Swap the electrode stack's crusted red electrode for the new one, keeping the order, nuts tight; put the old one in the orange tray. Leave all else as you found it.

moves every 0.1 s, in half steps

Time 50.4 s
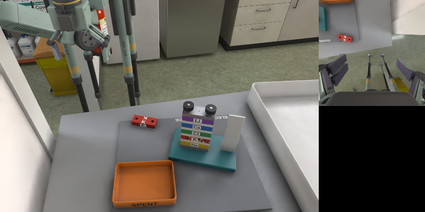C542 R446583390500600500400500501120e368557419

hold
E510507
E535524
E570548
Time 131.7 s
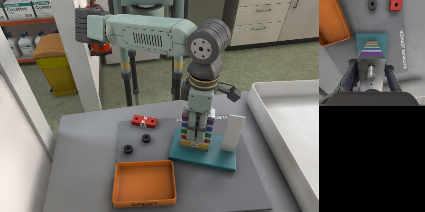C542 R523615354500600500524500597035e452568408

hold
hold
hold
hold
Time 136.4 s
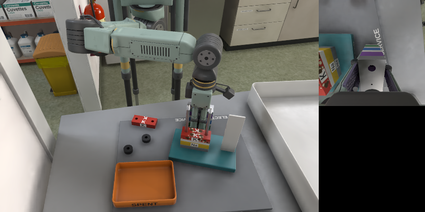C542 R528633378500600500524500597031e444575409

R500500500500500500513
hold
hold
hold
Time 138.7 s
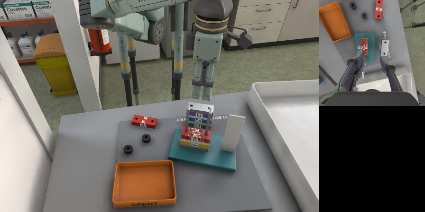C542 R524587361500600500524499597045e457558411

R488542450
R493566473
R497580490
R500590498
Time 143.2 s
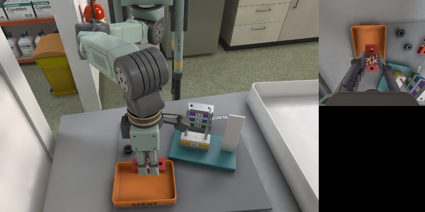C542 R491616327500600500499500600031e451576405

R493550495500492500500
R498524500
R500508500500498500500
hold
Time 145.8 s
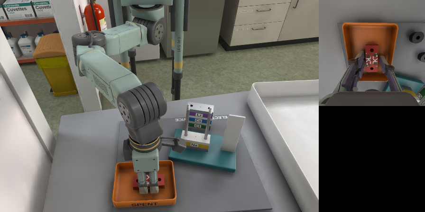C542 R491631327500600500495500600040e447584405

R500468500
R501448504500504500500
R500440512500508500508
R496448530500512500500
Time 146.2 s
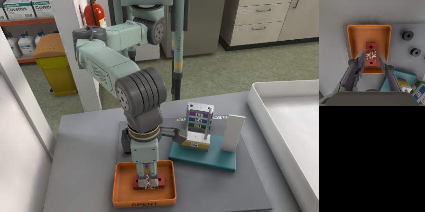C542 R491623327500600500496500600040e448580405

R494466548500512500500
R493484572500510500500
R491496590500510500500
R489502603500510500500
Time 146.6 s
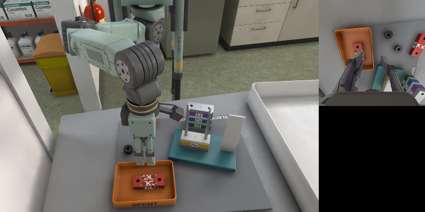C542 R489617341500600499505501600048e437576413

R489502607502510498500
R491502608502510498500
R491502608502512500500
R491502604502510500500
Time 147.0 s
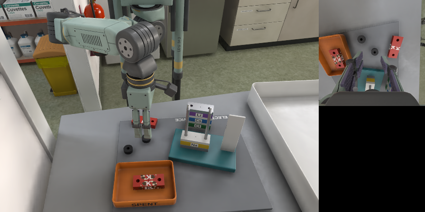C542 R487618363500600499513501599048e424575425

R490504596504510499500
R492516578504510499500
R495528554502510500500
R498536530502510500500
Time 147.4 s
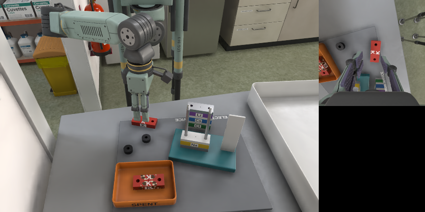C542 R486621379500600499520501598048e416575435

R498534514502508498500
R500520504
R500508502
hold
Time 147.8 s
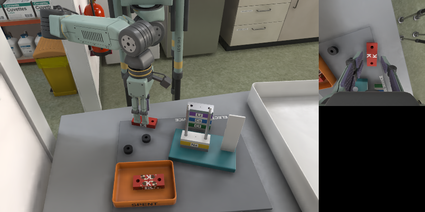C542 R485625381500600500523500597048e414577436

hold
R500510500
R500518500
R500524500
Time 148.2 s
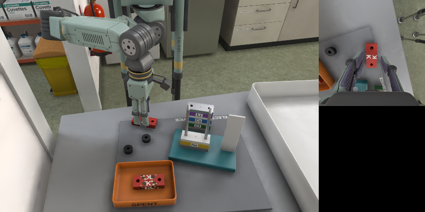C542 R485628381501600500523500597048e414578436

R500524500
R500522500
R500514500
R500508500
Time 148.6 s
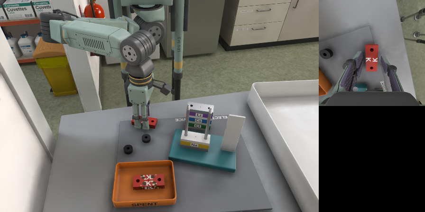C542 R485631381500600500523500597048e414580435

hold
hold
R500500500500500500472
hold
hold
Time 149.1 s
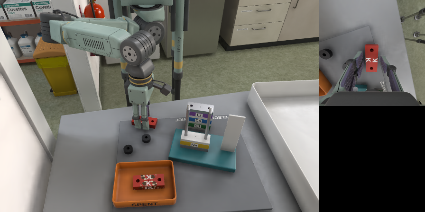C542 R485632381500600500523500597044e414580435

hold
hold
hold
hold
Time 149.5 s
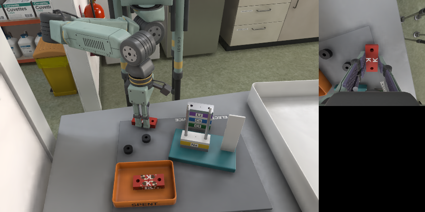C542 R485632381500600500523500597032e414580435

hold
hold
hold
R500484500
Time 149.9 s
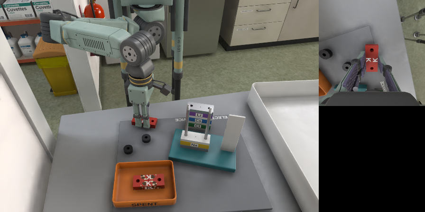C542 R485632381500600500523500597031e414580435

R500466500
R502438498
R507418495
R516404488
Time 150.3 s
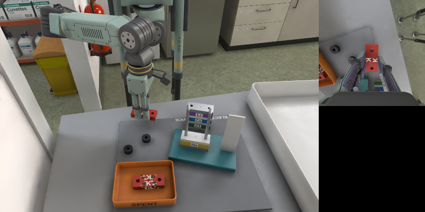C542 R486620381501600500523500597031e416575436

R524402483
R529402479
R531402476500502502500
R538408472
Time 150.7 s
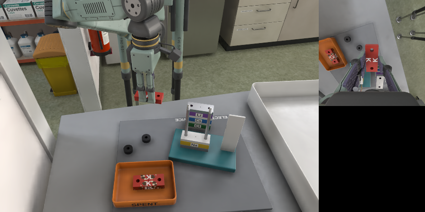C542 R491600376500600500524500597031e424564431

R549414466
R562432455
R571450446
R580474441
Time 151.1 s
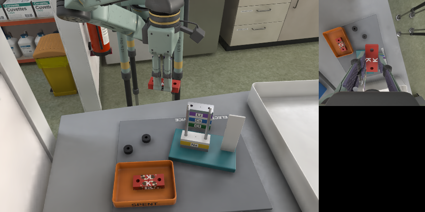C542 R503585368500600501524499597031e439557422

R584490438
R576502443
R563504451
R545508465
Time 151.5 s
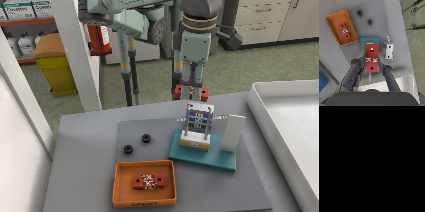C542 R519584356500600501524499597031e457556413

R527514479
R511520491
R502522496
R500518500
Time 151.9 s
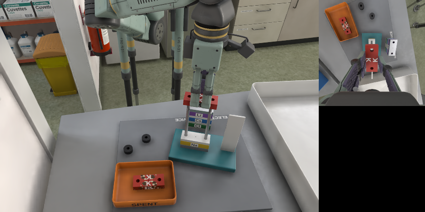C542 R523587354500600500524500597031e460558411

R500514500
R500510500
R498508500
hold
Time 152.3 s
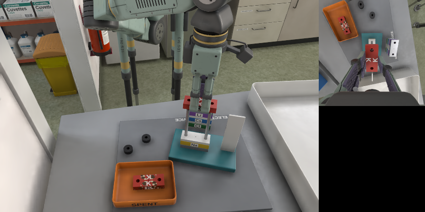C542 R522590354500600500524500597031e459559410

hold
hold
R500514500
R500530500
R500552500
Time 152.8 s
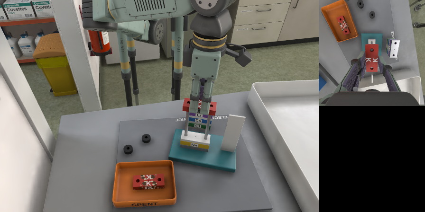C542 R522593354500600500524500597031e458560410

R500562500
R500568500
R500568500
R500564500
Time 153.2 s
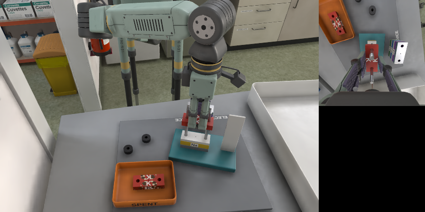C542 R522606354500600500524500597031e454565409

R500558500
R500546500
R500534500
R500520500
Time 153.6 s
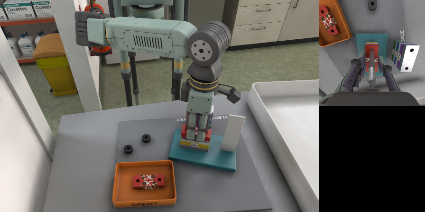C542 R522616354500600500524500597031e451570408

R500510500
R500504500
hold
hold
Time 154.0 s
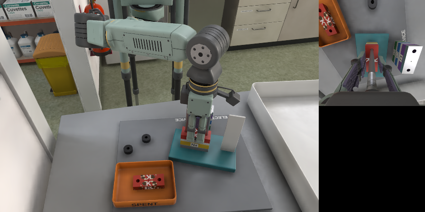C542 R522617354500600500524500597031e451570407

R500500500500500500513
hold
hold
hold
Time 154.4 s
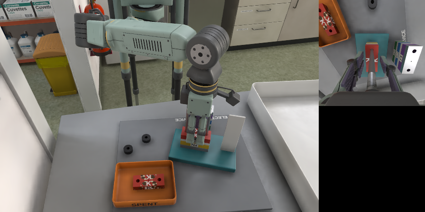C542 R522617354500600500524500597044e451570407

hold
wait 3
R500486500
R500466500
R500438500
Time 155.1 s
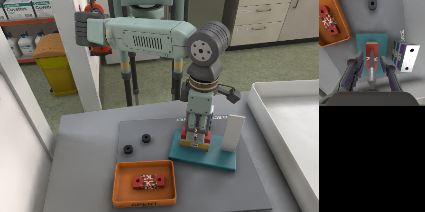C542 R522615354500600500524500597045e452569408

R500416500
R500402500
R501402504
R502418512
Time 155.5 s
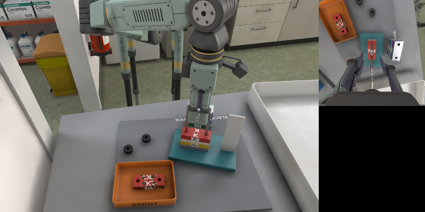C542 R522596354500600500524500597044e456561410

R507442525
R512466548
R516482568
R518500581
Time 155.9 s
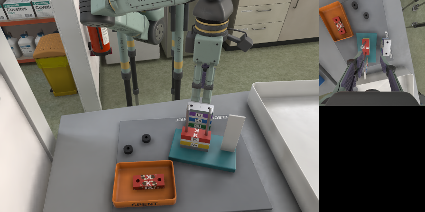C542 R525587363500600500524500597044e456556413

R518516581e471516502
R516538564e473532493
R511558544
R505578523
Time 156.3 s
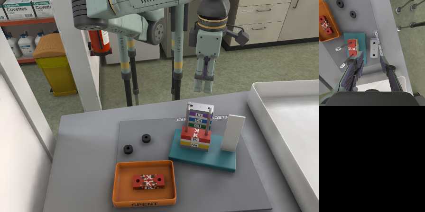C542 R528594376500600499524501597044e450560414

R503586510
R501574504
R500548500
R500524500
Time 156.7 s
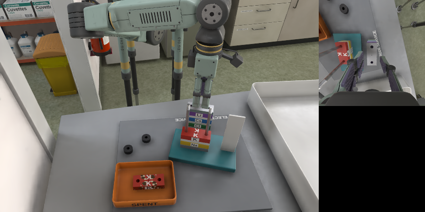C542 R528608378500600500524500597044e447566412

R500508500500498500500
hold
hold
R500512500
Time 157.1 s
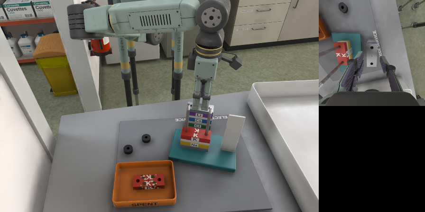C542 R528609378500600500523500597044e447567412

R500526500
R500546500
R500562500
R500574500
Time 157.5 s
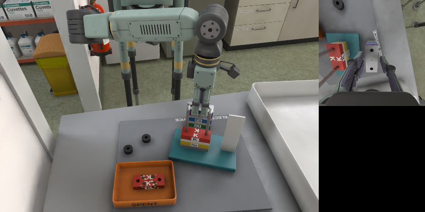C542 R528618378500600500523500597044e445570411

R500572500
R500558500
R500544500500498498500
R500532500
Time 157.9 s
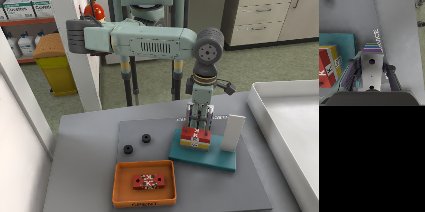C542 R528630378500600500523500597044e444576409

R500520500500500500500
R500508500
hold
hold
R500500500500500500476
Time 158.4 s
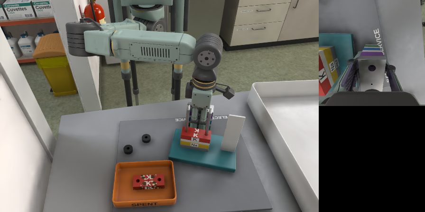C542 R528633378500600500523500597045e443577409

hold
hold
hold
hold
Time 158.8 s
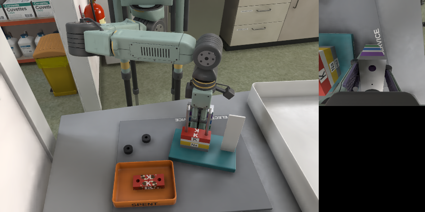C542 R528633378500600500523500597032e443577409

hold
hold
hold
hold
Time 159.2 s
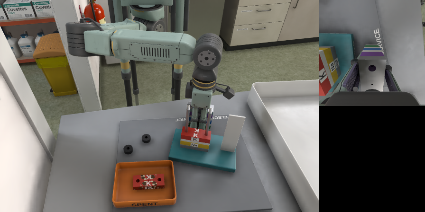C542 R528633378500600500523500597032e443577409

hold
R500484500
R500462500
R500432500
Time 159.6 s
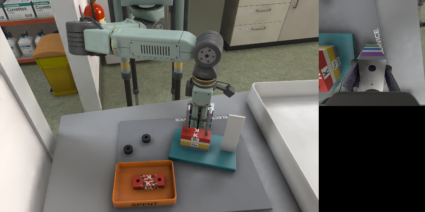C542 R528631378500600500523500597031e444576409

R500410500
R500392500
R500390500
R500386500
